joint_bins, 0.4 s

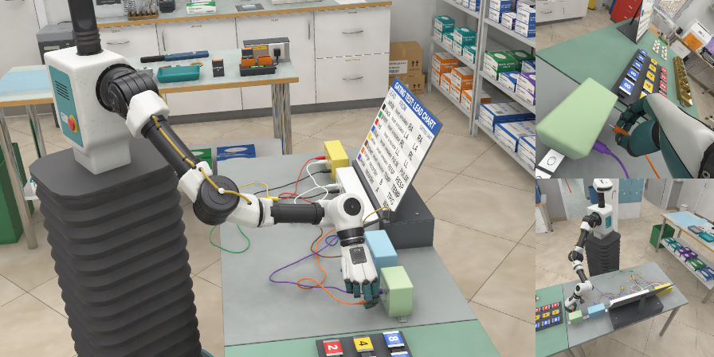R joints 6 49 62 12 -82 109, 285 -715 41, 6 -4 -100, -53 -85 0, 7, tips 15 36 124, 23 58 125, 7 58 124, -10 42 56, -22 42 51. Torso joints 451. Base. Camera -604 -1549 969, 53 72 -44, 79 -62 -6

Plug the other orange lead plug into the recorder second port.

143 124 112 120 133 120 0 128 128 128 128 128 128 128 128 128 128 128 128 128 128 128 128 128 128 128
